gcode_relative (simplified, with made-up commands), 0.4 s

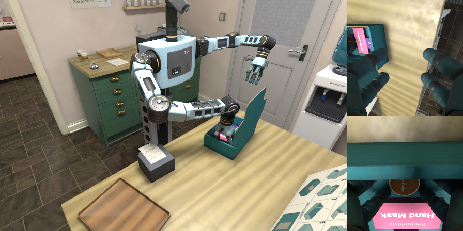R 486 -89 21, 0 0 -100, -100 -6 0, 41, tips 19 -29 131, 19 29 131, -19 28 131, -19 -28 132. L 412 296 215, 0 -43 -91, 0 91 -43, 43, tips 18 30 131, 19 -30 131, -19 -30 130, -19 30 131. Base. Camera 812 -763 663, -58 60 -55, 72 70 -1

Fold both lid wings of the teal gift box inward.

T1 G91 G1 X0.6 Y0.0 Z8.4 A0.0 B0.0 C0.0 S40.5
T2 G91 G1 X-0.7 Y0.0 Z8.1 A0.0 B0.0 C0.0 S43.0
